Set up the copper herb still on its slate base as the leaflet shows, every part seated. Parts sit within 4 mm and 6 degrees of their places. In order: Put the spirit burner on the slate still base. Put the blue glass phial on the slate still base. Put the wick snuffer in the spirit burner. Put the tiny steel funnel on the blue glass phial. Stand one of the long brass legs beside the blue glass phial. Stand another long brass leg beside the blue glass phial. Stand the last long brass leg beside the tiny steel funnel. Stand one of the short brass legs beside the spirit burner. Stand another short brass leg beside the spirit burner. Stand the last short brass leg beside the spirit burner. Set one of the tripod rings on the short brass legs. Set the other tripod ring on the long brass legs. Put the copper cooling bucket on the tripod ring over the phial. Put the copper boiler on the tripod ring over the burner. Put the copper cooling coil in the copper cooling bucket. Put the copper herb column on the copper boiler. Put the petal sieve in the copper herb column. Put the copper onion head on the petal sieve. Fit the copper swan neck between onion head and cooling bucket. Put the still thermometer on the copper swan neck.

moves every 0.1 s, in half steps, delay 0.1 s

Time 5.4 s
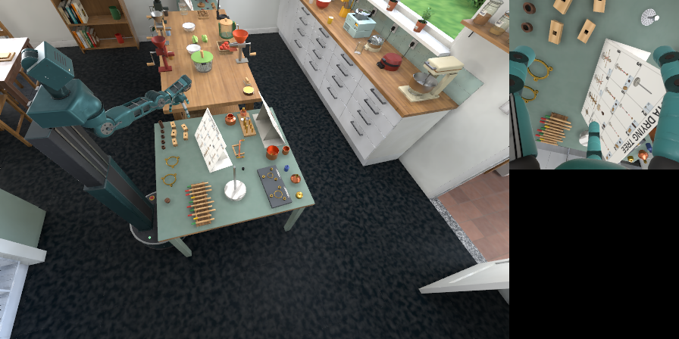C557 R378782553500600500598500520148t500416653i573542653m427542653e364716499

hold
R502496504503500499500
R504492509504500498500
R508486514506502497500
R510480519509502496500
R511478522512502495500
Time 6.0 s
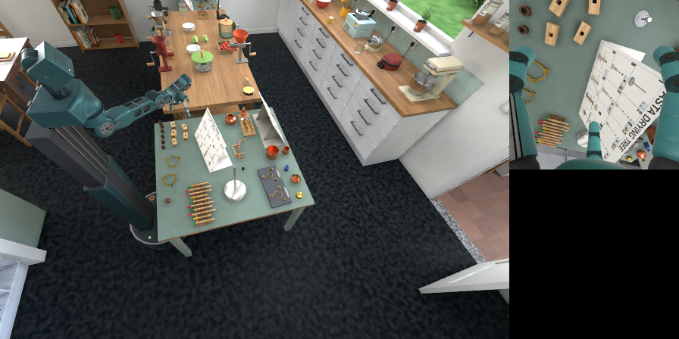C557 R379779556502600504598497519148t500416653i573542653m427542653e364716499

R512478523513502493500
R511480522511502493500
R512478523511502493500
R512478523511502493500
R512478523512502495500
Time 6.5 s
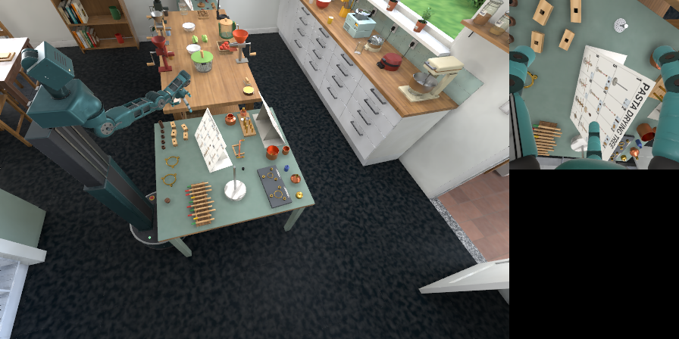C557 R383773563509598515598489516148t500416653i573542653m427542653e363717499

R511480522512502495500
R512478523513502493500
R511480520510500494500
R509484517507500495500
R506490510506500497500
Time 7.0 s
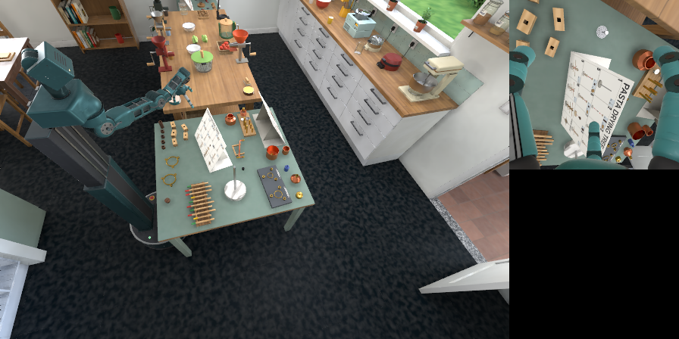C557 R385768568513596524598483514148t500416653i573542653m427542653e364715499

R502496505
hold
hold
R503500499
R512498500505496496500
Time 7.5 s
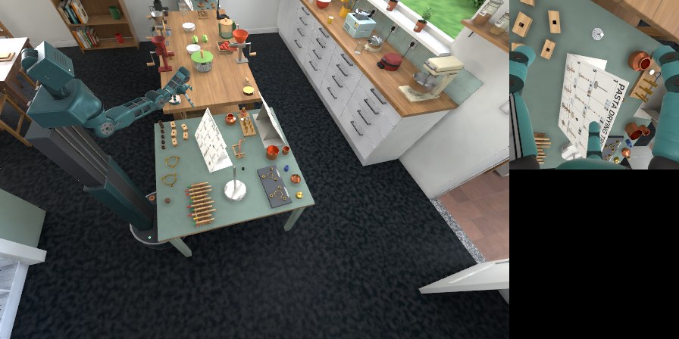C557 R386768569513596525597483514148t500416653i573542653m427542653e364716499

R527498501509490492500
R546500503518480485500
R566498505525472480500
R575496501528464475500
R578492496528462470500
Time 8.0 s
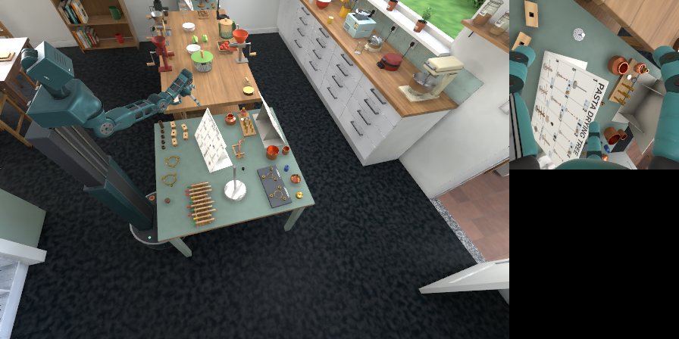C557 R398767570520588543590466528148t500416653i573542653m427542653e368721495

R574492491527460469500
R570492487523460467500
R564490481521460466500
R560490474517460466500
R555490467515458465500
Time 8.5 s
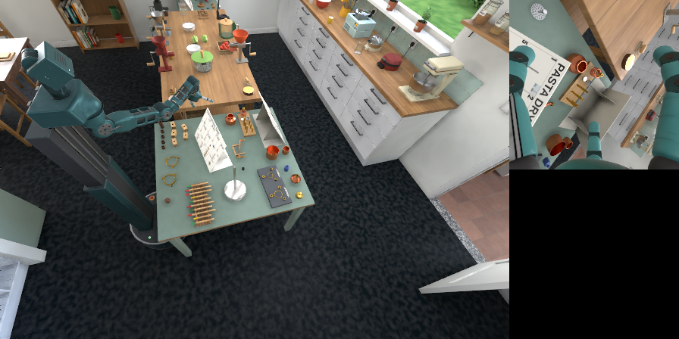C557 R416764567522570567562436546148t500416653i573542653m427542653e374730487

R551492462513458464500
R546496455509458464500
R542496450505458464500
R537500443500458463500
R534502439497458464500
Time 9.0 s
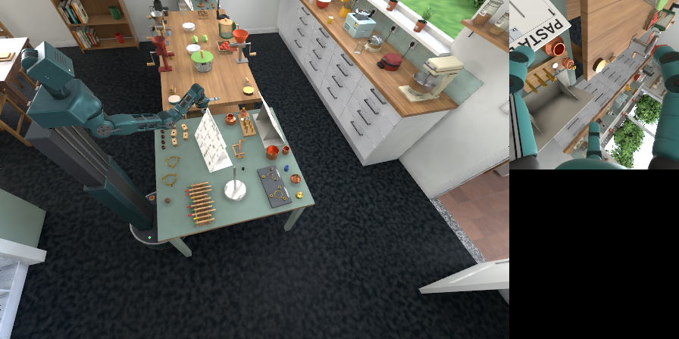C557 R428763553514559579514420558148t500416653i573542653m427542653e377738477

R531506433495456465500
R528508426493456464500
R525512420490458465500
R520516415485458466500
R519518410482458467500
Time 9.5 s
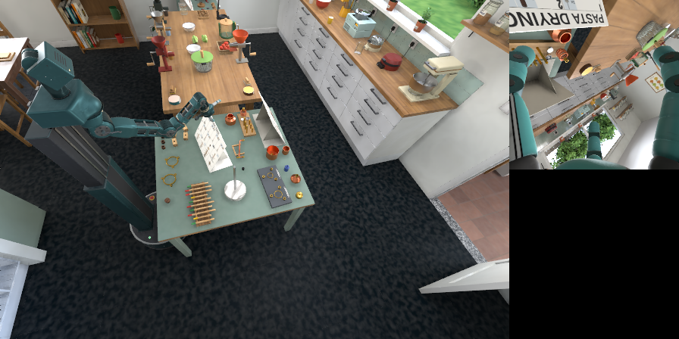C557 R434765536503563578472426561148t500416653i573542653m427542653e379745467

R517520404478460469500
R514522398476460470500
R513520392473460471500
R511520391469462473500
R509520390468464475500
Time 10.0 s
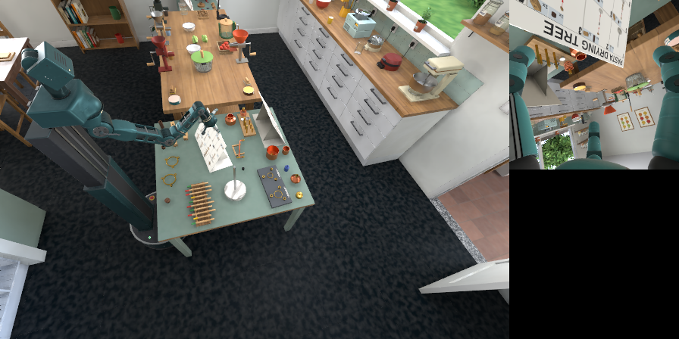C557 R438771506496580559431455557148t500416653i573542653m427542653e379752457

R506520388466466479500
R504518387465468480500
R502516386463470484500
R500512387464472487500
R497508388463472488500
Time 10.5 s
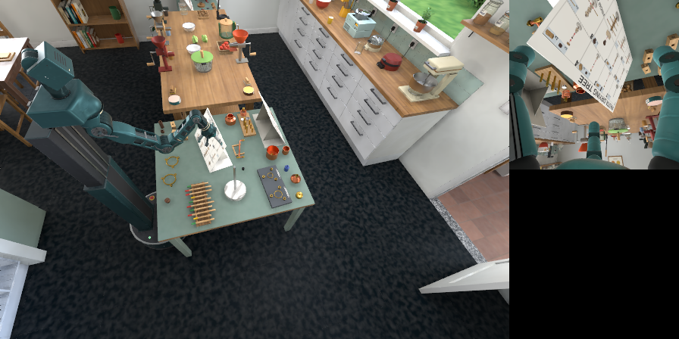C557 R439776476497595532412483545148t500416653i573542653m427542653e377758448

R495506387462474490500
R493504390461476492500
R493502399464480494500
R493500423472484496500
R495500449480490498500
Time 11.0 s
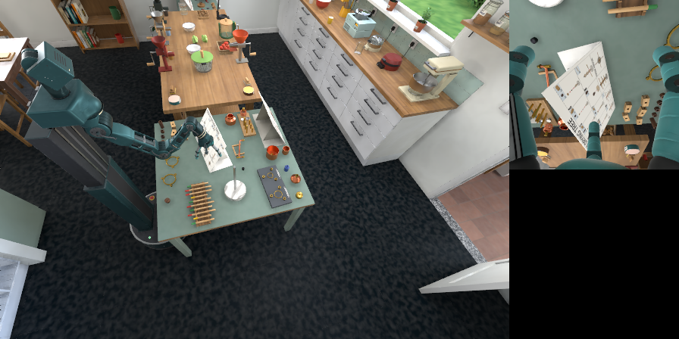C557 R437776452500600505405498531148t500416653i573542653m427542653e373762441

R497500477
R499500493
hold
hold
hold
B499500497
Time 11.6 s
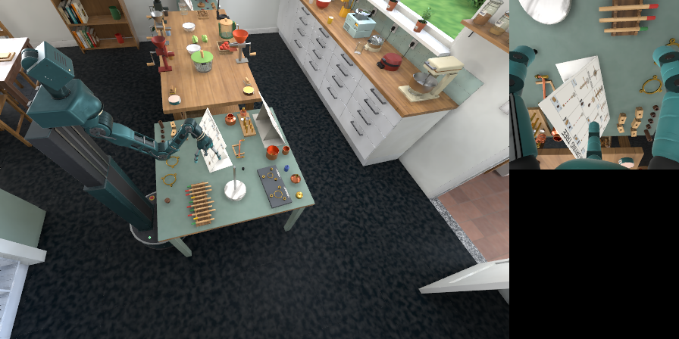C557 R437776449500600500404500529148t500416653i573542653m427542653e373763441

B496500492
B493500486
B490500480
R497498498 B488500474
B485500468
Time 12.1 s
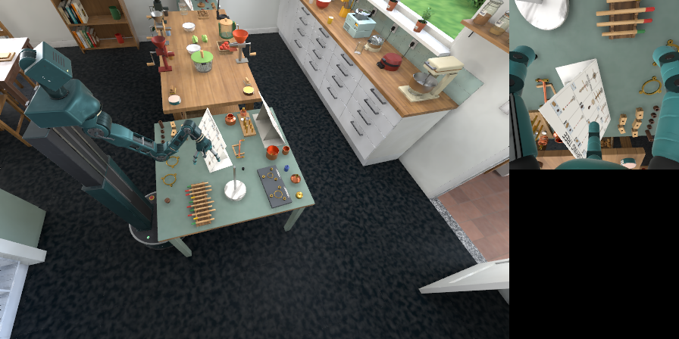C557 R435776443500600500406500534148t500416653i573542653m427542653e370763436

B482501463
B480501457
R498500499 B477501453
B475501449
B472501443
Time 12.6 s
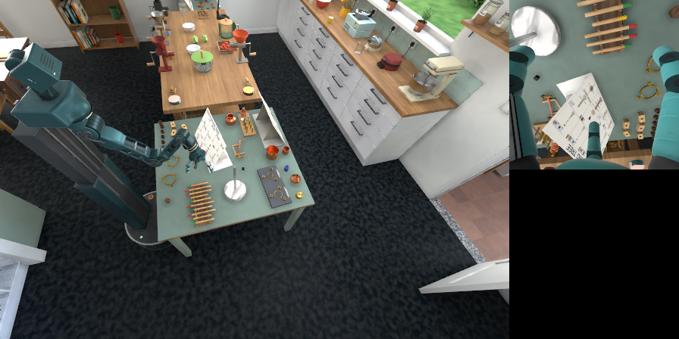C557 R427776423500600501412500547148t500416653i573542653m427542653e361763425

R497498498 B471502437
B468502433
B466502430
R500500500 B464502428
B463503423
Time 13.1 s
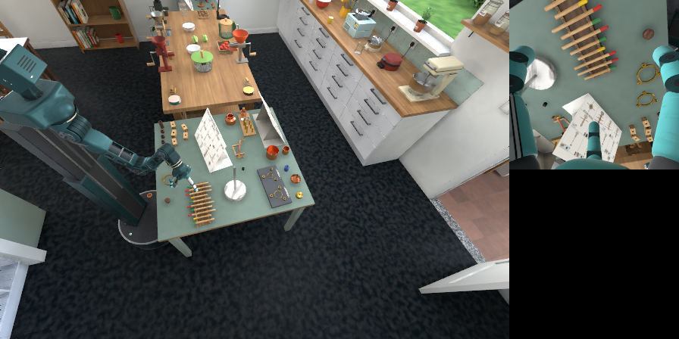C557 R407776393500600501425500566148t500416653i573542653m427542653e343763410

B462503419
B460503417
B459503416
B458504413
B458504411
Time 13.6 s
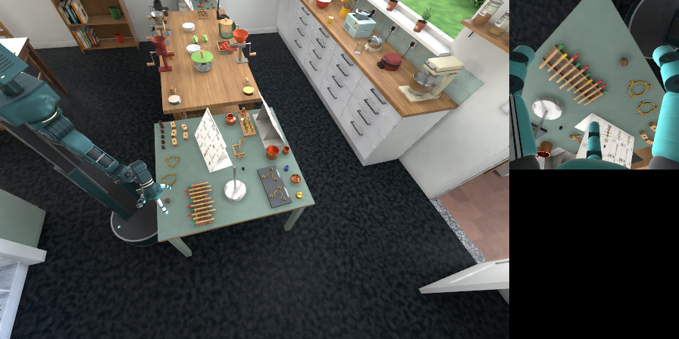C557 R370776360500600501450500587148t500416653i573542653m427542653e317763398

B457504411
B456504411
B455504410
R499498502 B456504410
B456504409
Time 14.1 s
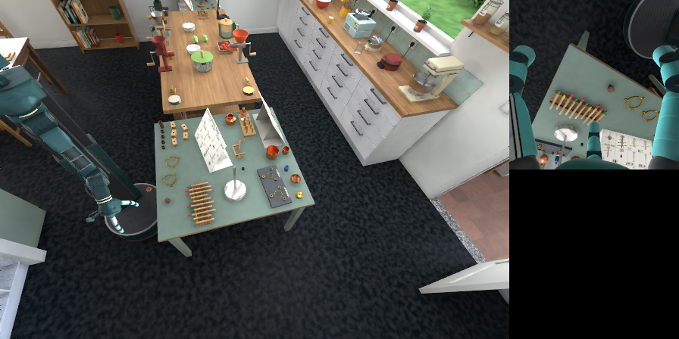C557 R329776343501600500477500597148t500416653i573542653m427542653e286763394

B456504409
B457504412
B458504413
B459504414
B460504417
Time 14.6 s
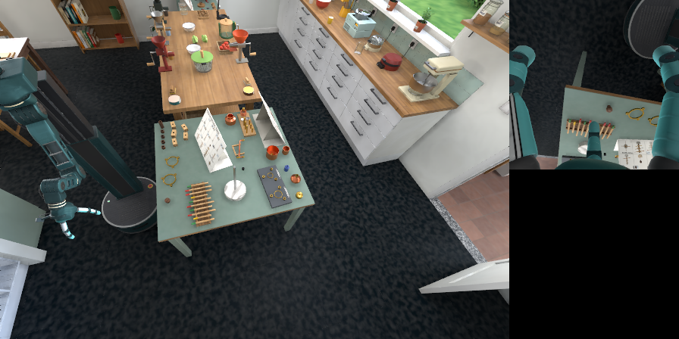C557 R275776339501600500512500599148t500416653i573542653m427542653e256763400

B461504420
B462504423
B463503427
B465503431
B467503433
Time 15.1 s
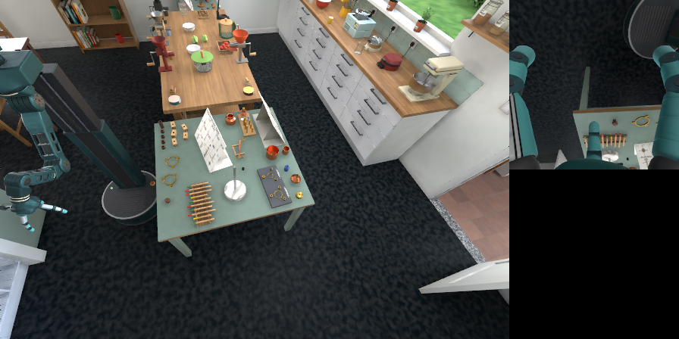C557 R234776349501600500539500592148t500416653i573542653m427542653e233763413

R503500499 B470503436
B472503443
B474502449
R503502499 B476502454
B478502458
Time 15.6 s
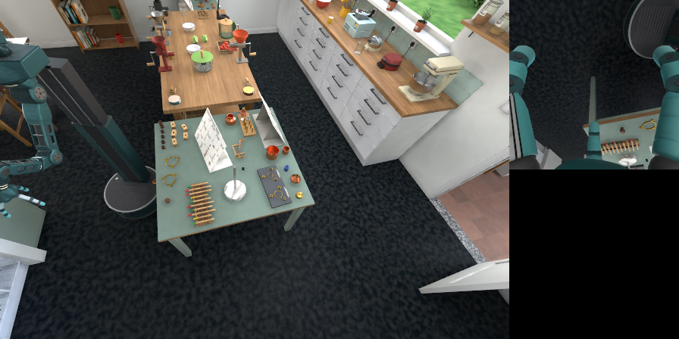C557 R208776362501600500556500583148t500416653i573542653m427542653e218763427

B481502462
B484501469
B487501474
B489501478
R502500497 B492501483
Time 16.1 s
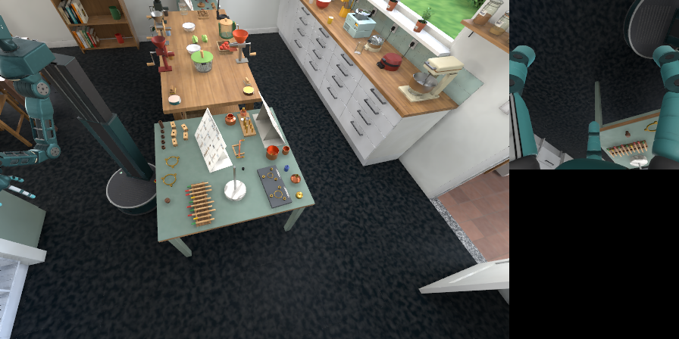C557 R192776375501600500566500575148t500416653i573542653m427542653e211763436

B494501489
B497501494
B500501497
B504501500
R501502498 B508501502
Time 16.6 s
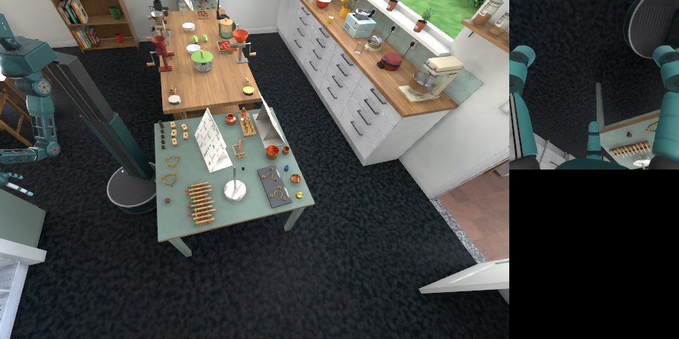C557 R191776377500600500568500574148t500416653i573542653m427542653e210763437

B512501504
B515501505
B519501506
B522501508
B526501509
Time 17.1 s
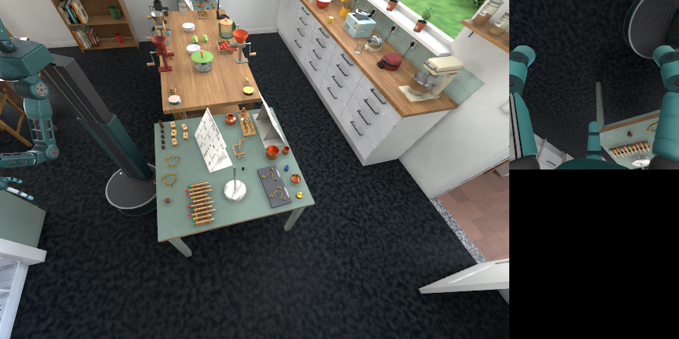C557 R195776367500600500564500577148t500416653i573542653m427542653e212763429

B529501510
B533500511
B536500512
B539500516
B542500520
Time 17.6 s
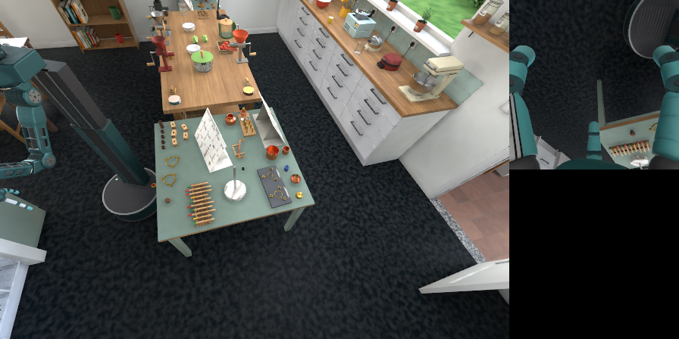C557 R203776348500600500558500582148t500416653i573542653m427542653e215763411

B546500522
B549500525
B552500528
B554500531
R501500498500498500500 B557500534
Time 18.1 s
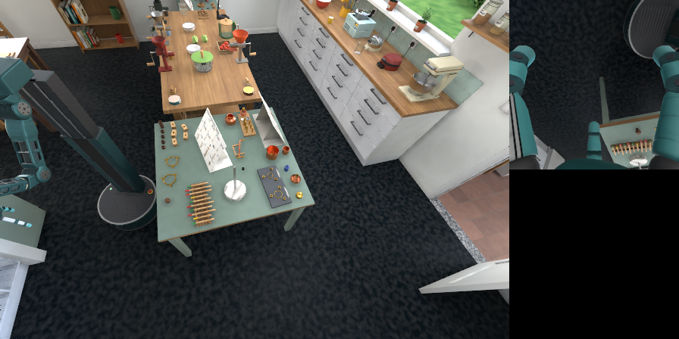C557 R214776325500600500550500586148t500416653i573542653m427542653e220763386

B559501537
R503500499 B562501540
B565501542
B567502544
B569502547
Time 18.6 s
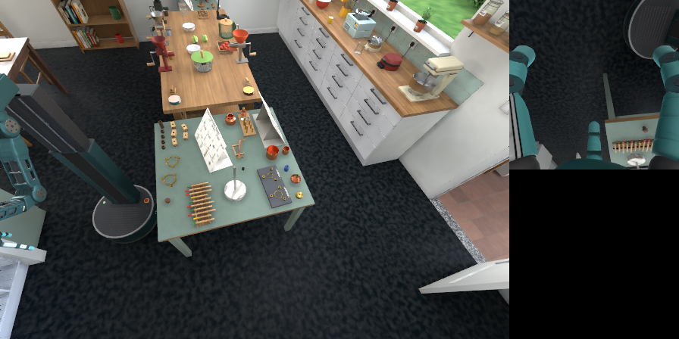C557 R233776294501600500537500593148t500416653i573542653m427542653e232763355

B571502548
B573503548
B574503551
B575503550
B577503549
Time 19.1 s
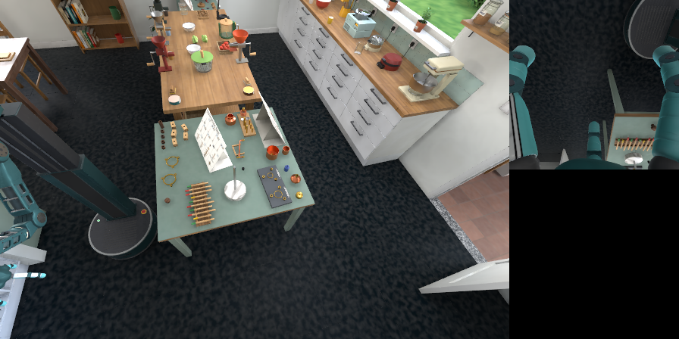C557 R263776262501600500521500598148t500416653i573542653m427542653e251763322

B578503551
B579504552
B580504553
B581504552
B582504552
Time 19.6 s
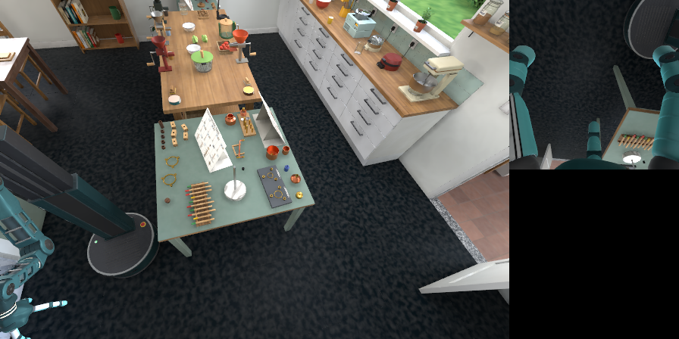C557 R300776233501600500503500600148t500416653i573542653m427542653e278763290

B582504553
B581504552
B581504552
B581504553
B581504552
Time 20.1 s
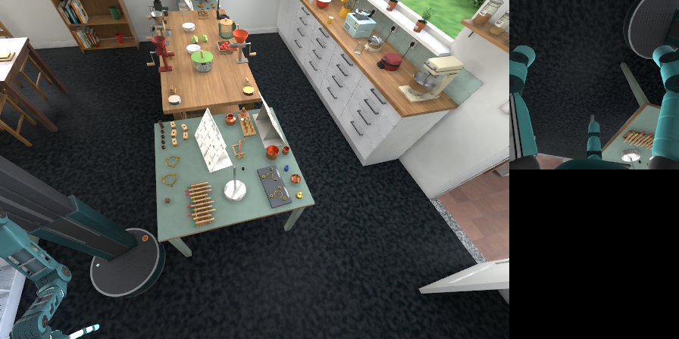C557 R349776210501600500482500598148t500416653i573542653m427542653e312763263

B581504552
B580504551
B579504550
B578504550
B577504549
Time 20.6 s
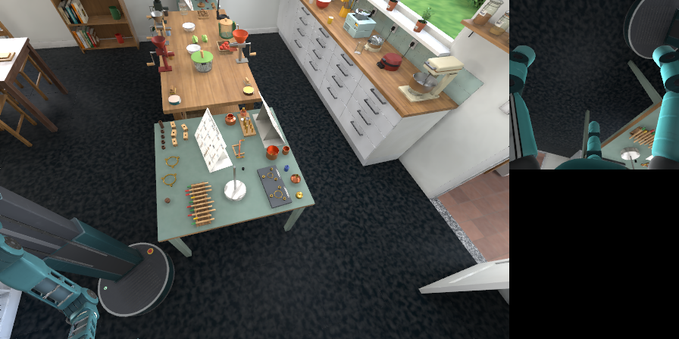C557 R395776198500600500464500593148t500416653i573542653m427542653e349763243

B575504548
B574504546
B572504545
B570503544
B568503543
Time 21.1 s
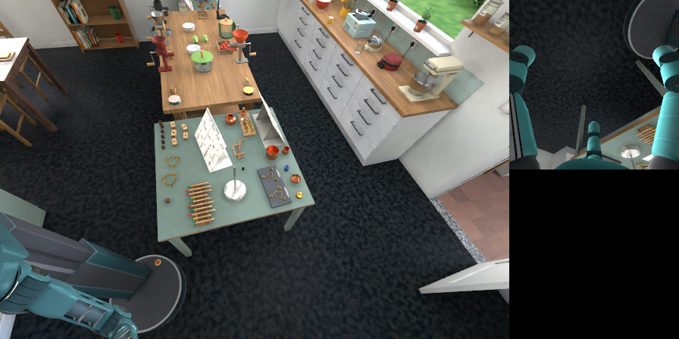C557 R435776194500600500450500587148t500416653i573542653m427542653e386763231

B567503542
B564503541
B562503538
B559503537
B556502534
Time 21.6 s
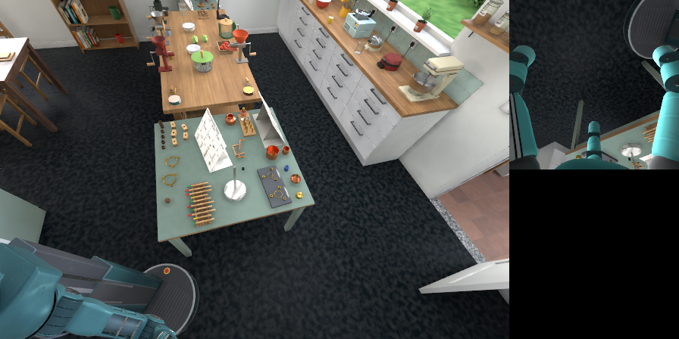C557 R474776197500600500438500578148t500416653i573542653m427542653e419763226

B553502532
B551502530
B548502529
B545501526
B542501524
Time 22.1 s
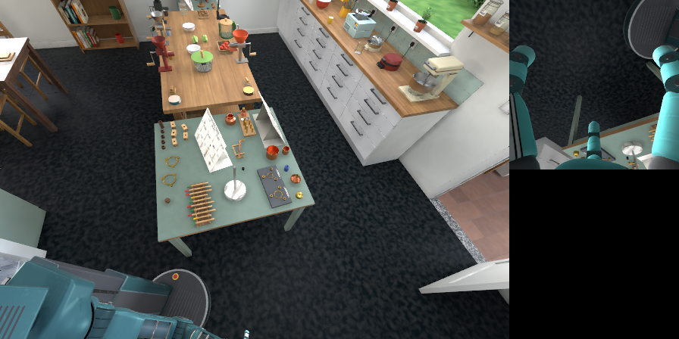C557 R504776204500600500429500570148t500416653i573542653m427542653e446763225

B539501522
B535501521
B532501518
R497498498 B528501515
B525500512
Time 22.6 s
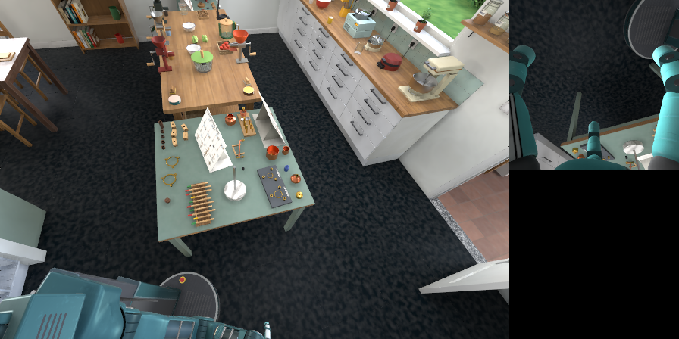C557 R525776210500600500423500564148t500416653i573542653m427542653e464763227

B521500510
B517500510
B514500509
B510500507
B507500505
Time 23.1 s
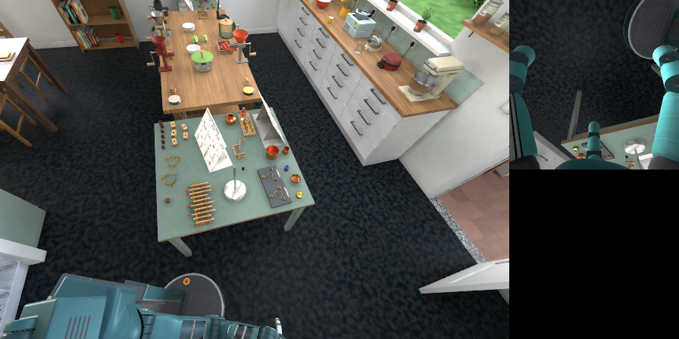C557 R535776213500600500421500561148t500416653i573542653m427542653e473763227

hold
B502500503
B504500504
B508500506
B512500507
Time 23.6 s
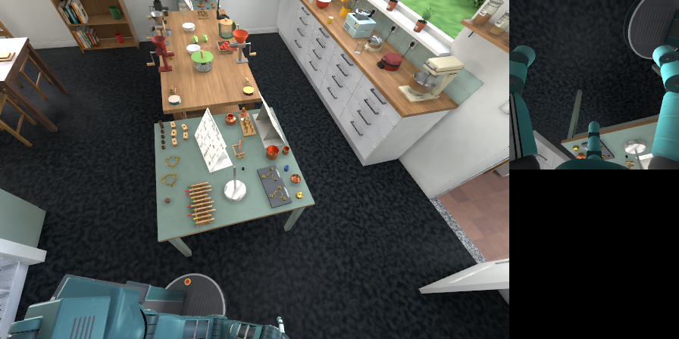C557 R537776214501600500420500560148t500416653i573542653m427542653e475763228

B515500508
B519500509
B523500510
B527500511
B530500513
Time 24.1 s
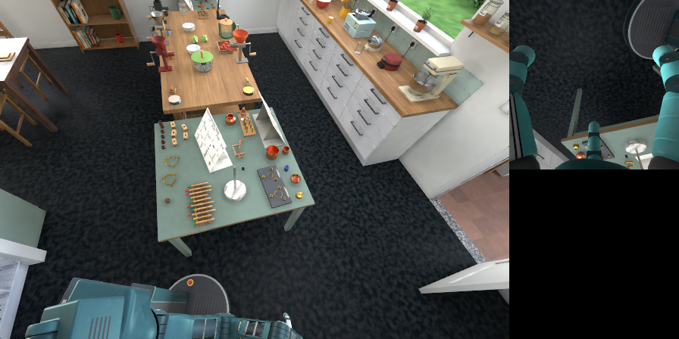C557 R548776218500600500418500557148t500416653i573542653m427542653e485763229

B533500515
B536501517
B540501520
B543501521
B546501521
